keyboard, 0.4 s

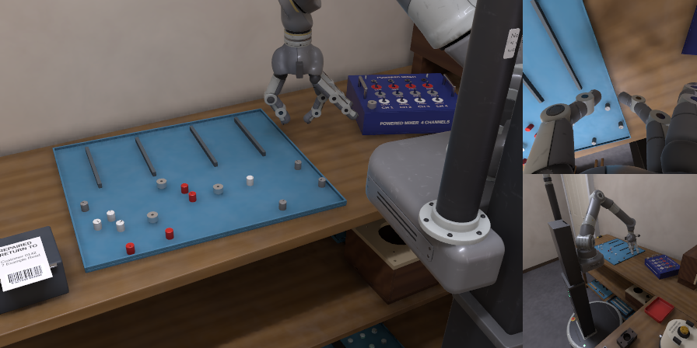R 84 647 1243, 3 100 1, 100 -3 2, 29, tips 0 -27 176, 30 122 160, 0 25 178, -30 124 157. Base. Camera 1549, 0 55 84, 100 0 0

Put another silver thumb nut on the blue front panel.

> a98 f8 s53 q20 ring 0 0 -1
